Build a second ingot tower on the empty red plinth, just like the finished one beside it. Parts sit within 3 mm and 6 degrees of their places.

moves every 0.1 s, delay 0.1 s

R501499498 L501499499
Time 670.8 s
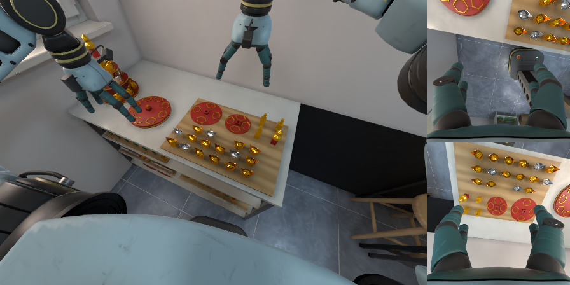C557 R521558343500600500403500526112t519434631i519566631m481566631r481434631e561515278 L429574326500600500596500474112t519566631i519434631m481434631r481566631e381549275 E515557

R501497498 L501497499
R501492498e498494501 L500492498e500492500
R501484498e499485501 L500484498e500485500
R501475498e498477501 L500475498e500476500
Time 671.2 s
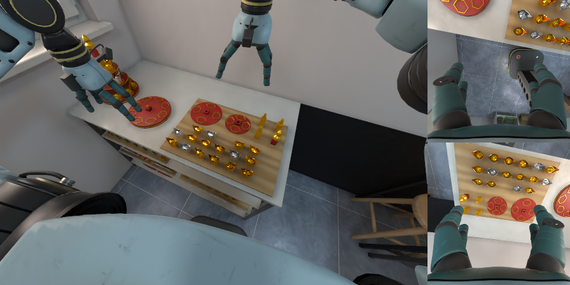C557 R521558343500600500403500526112t519434631i519566631m481566631r481434631e561516278 L429573326500600500596500474112t519566631i519434631m481434631r481566631e381549274 E515557

R501468498e496473501 L501467498e500467500
R501467498e496473501 L501466499e500465500
R501467499e496473501 L501467499e500466500
R501470499e498473501 L501470499e500470500
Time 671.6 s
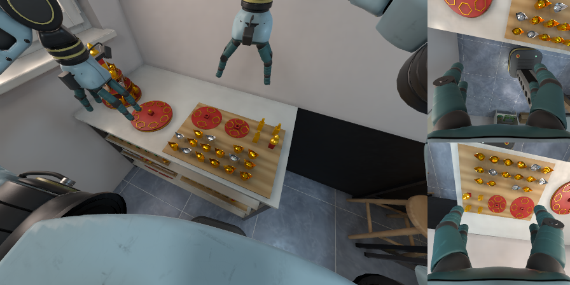C557 R521557343500600500403500526112t519434631i519566631m481566631r481434631e560516278 L429572326500600500596500474112t519566631i519434631m481434631r481566631e381549275 E515557

R501471499e498472501 L501470498e500470500
R501471498e499472501 L501471498e500471500
R501471498e499472500 L501470498e500470500
R501471498e498472500 L501471498e500470500
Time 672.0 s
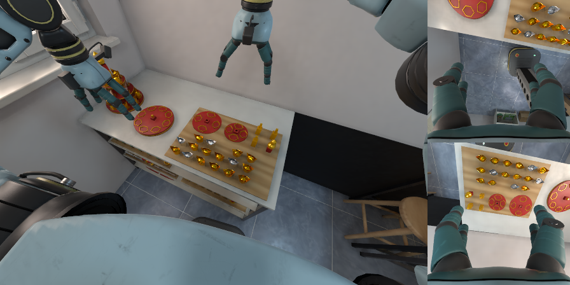C557 R521557343500600500403500526112t519434631i519566631m481566631r481434631e560516278 L429572325500600500596500474112t519566631i519434631m481434631r481566631e381548274 E515557

R501473498e499473501 L501472499e500472500
R501477498e501474501 L500477499e500477500
R501485498e501482501 L500485499
hold
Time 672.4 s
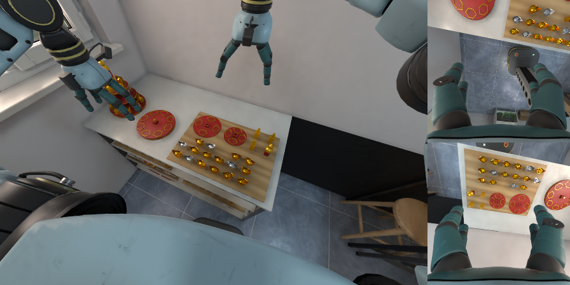C557 R521557343500600500403500526112t519434631i519566631m481566631r481434631e561516278 L429573326500600500596500474112t519566631i519434631m481434631r481566631e381549275 E515557

hold
hold
hold
B501503495
L501499498 B502509482
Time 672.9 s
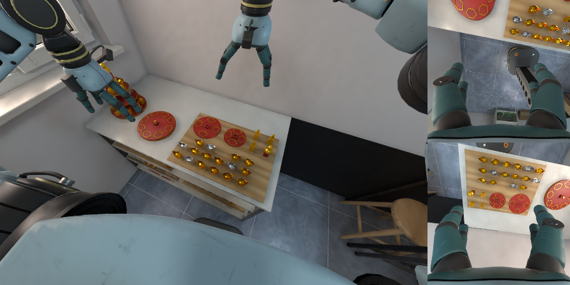C557 R521558343500600500403500526112t519434631i519566631m481566631r481434631e561515278 L429574326500600500596500474112t519566631i519434631m481434631r481566631e381549274 E515557

B504516466
B506523452
B508529440
B509533432
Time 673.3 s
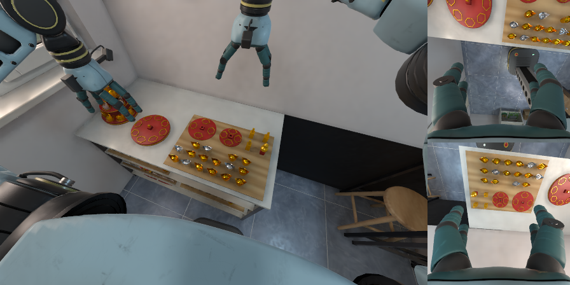C557 R521558344500600500403500526112t519434631i519566631m481566631r481434631e560515279 L429574326500600500596500474112t519566631i519434631m481434631r481566631e380549275 E515557

B510534428
B510534429
B509532433
B508528442
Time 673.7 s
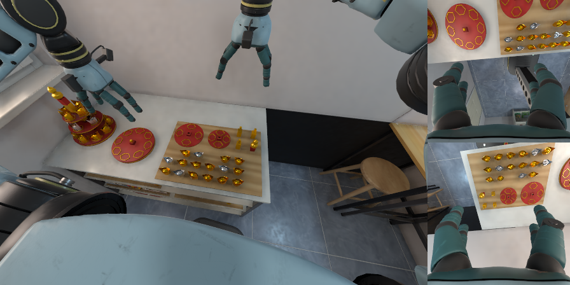C557 R521558343500600500403500526112t519434631i519566631m481566631r481434631e561515278 L429574326500600500596500474112t519566631i519434631m481434631r481566631e381549275 E515557

B506522454
B504515469
B502507485
hold
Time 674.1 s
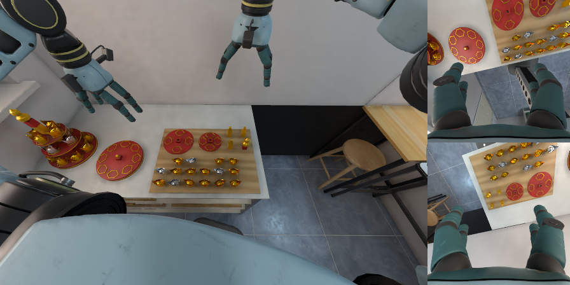C557 R522558343500600500403500526112t519434631i519566631m481566631r481434631e562515277 L429574325500600499596500474112t519566631i519434631m481434631r481566631e381548274 E515557

hold
hold
hold
hold
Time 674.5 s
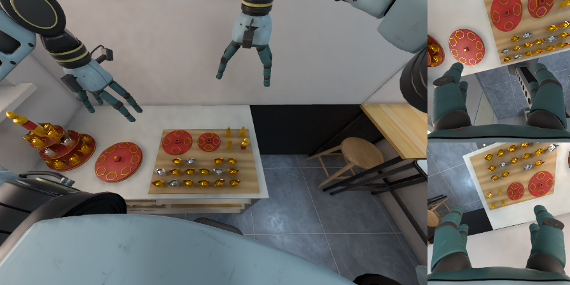C557 R521558343500600500403500526112t519434631i519566631m481566631r481434631e561515279 L429573326500600500596500474112t519566631i519434631m481434631r481566631e380549275 E515557

hold
hold
hold
E506499
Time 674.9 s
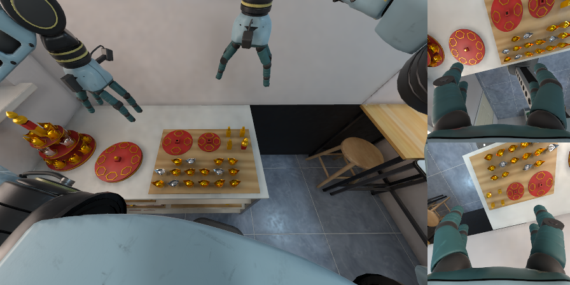C557 R521558343500600500403500526112t519434631i519566631m481566631r481434631e561515278 L429574326500600500596500474112t519566631i519434631m481434631r481566631e381549274 E515557

E526494
E554488
E576484
E577484
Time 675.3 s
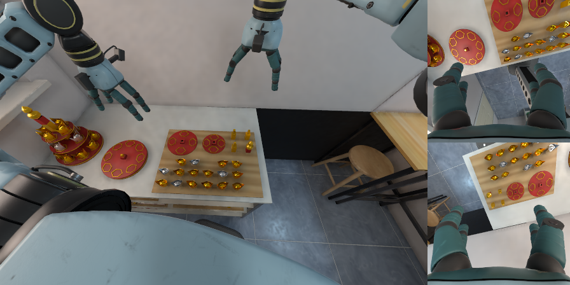C556 R531558341500600500406500534112t519434631i519566631m481566631r481434631e565515273 L437574331500600500594500466112t519566631i519434631m481434631r481566631e385549284 E520555

E555488
hold
hold
hold
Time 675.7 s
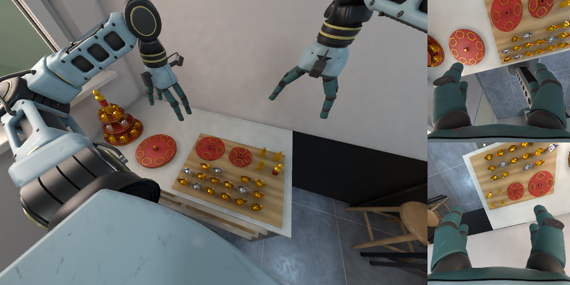C553 R559560328500600500418500558112t519434631i519566631m481566631r481434631e574517253 L466575343500600500582500442112t519566631i519434631m481434631r481566631e403550312 E535552

R500500498
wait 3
L500500499
L501503500501500500500
L503508503502499501500
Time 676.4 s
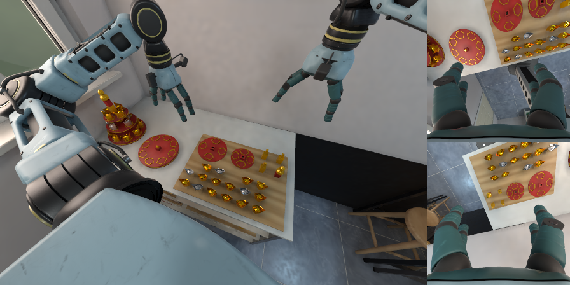C553 R560560327500600500419500559112t519434631i519566631m481566631r481434631e574517253 L467576344500600500581500441112t519566631i519434631m481434631r481566631e404550313 E536552

L505514505503499501500
L507519508505499501500
L508525510506499501500
L509531512508500502500
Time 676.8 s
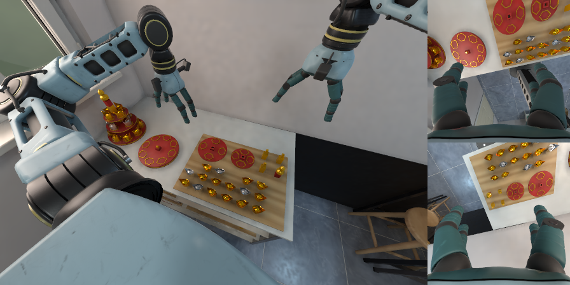C553 R560560327500600500419500559112t519434631i519566631m481566631r481434631e574517253 L469580346499600503581503442112t519566631i519434631m481434631r481566631e404550313 E536552

L509537513509501502500
L509542514511502502500
L508546514512503501500e500511500
Re499502502 L508550512513505501500e499502499
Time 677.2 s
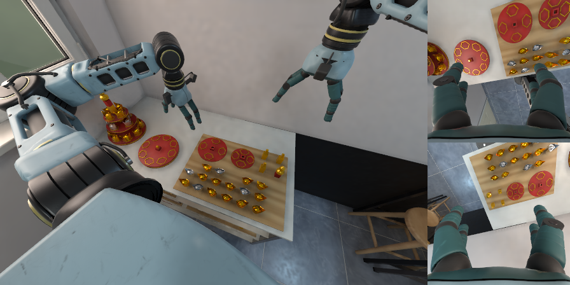C553 R560560327500600500419500559112t519434631i519566631m481566631r481434631e574517253 L471593351496599513581511442112t519566631i519434631m481434631r481566631e404550314 E536552

L507553509513508500500e498498499
L506556505513511499500e498498498
L505557502513515499500e497502497
L504556500515522500500e495499496
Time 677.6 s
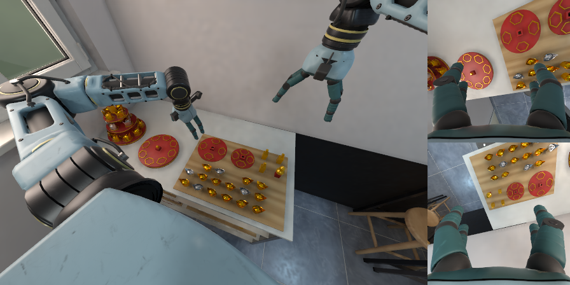C553 R560560327500600500419500559112t519434631i519566631m481566631r481434631e574517253 L474610355497596526575520437112t519566631i519434631m481434631r481566631e404550313 E536552

L501551502519535504500e496496495
L500541507525552510500e494493492
L501527512532567518500e491491489
L507512513537577525500e491492488
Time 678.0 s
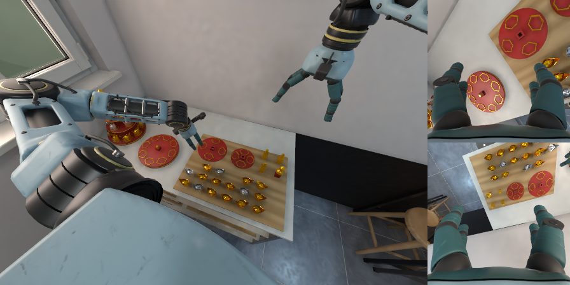C553 R560560327500600500419500559112t519434631i519566631m481566631r481434631e574517253 L474626358506588546543539419112t519566631i519434631m481434631r481566631e403550312 E536552

L520498507542582528500e491493488
L536488496544583525500e493496489
L553481480545583519500e494499491
L566478460542584512500e496502494
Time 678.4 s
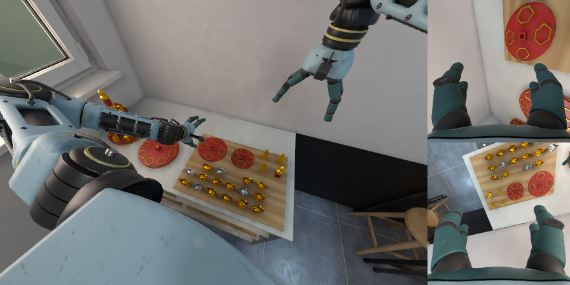C553 R560560327500600500419500559112t519434631i519566631m481566631r481434631e574517253 L482626361536567565459574446112t519566631i519434631m481434631r481566631e400547308 E536552

L570479439538584508500e497506497
L562485422533583507500
L545496412529582509500
Re499502501 L522510412526578514500e501512502
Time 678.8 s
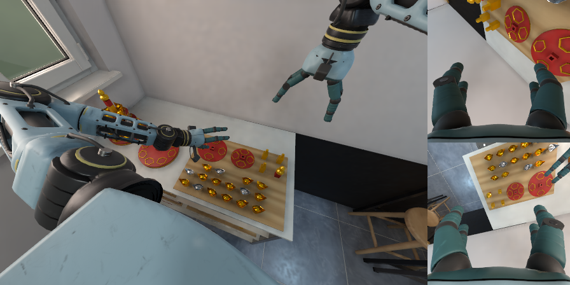C553 R560560327500600500419500559112t519434631i519566631m481566631r481434631e574517253 L504619342580550533440574531112t519566631i519434631m481434631r481566631e399548307 E536552

L499523421525573520500e502513504
L477534437525566526500e503513505
Re499504502 L460541458525559531500e504511506
Re498499501 L450542479525551534500e504510506
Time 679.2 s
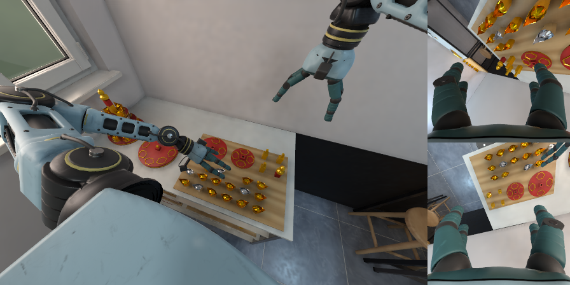C553 R560559327500600500419500559112t519434631i519566631m481566631r481434631e574517253 L503626317574565485476547585112t519566631i519434631m481434631r481566631e399551307 E536552

L445538498525543535500
L445531513524536534500
L447523522523529532500
L453515527521523529500
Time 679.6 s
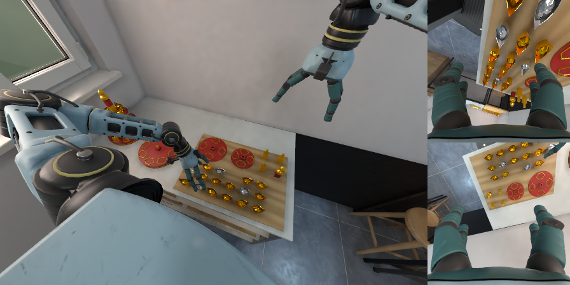C553 R560560327500600500419500559112t519434631i519566631m481566631r481434631e574517253 L485640315536591479509519598112t519566631i519434631m481434631r481566631e400554309 E536552

L460508528519517525500
L468504525516513521500
L477500520512509516500
L485499514509506511500
